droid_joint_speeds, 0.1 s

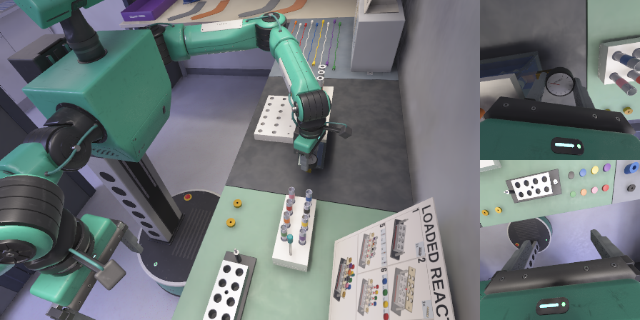R joints 11 93 17 120 -72 112 -147, 381 -480 321, 0 0 -100, 0 -100 0, 110. L joints 90 18 -96 83 -90 84 -134, 633 24 98, 0 0 -100, -33 -94 0, 49. Torso joints 641. Base. Camera 680 -546 748, -30 61 -74, 95 28 -15

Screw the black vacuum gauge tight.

[0.00, -0.01, 0.00, 0.00, 0.00, 0.01, 0.00, 0.00, 0.00, 0.00, 0.00, 0.00, 0.00, 0.00, -0.02, 0.43, 0.000, 0.000, 0.000, 0.00]
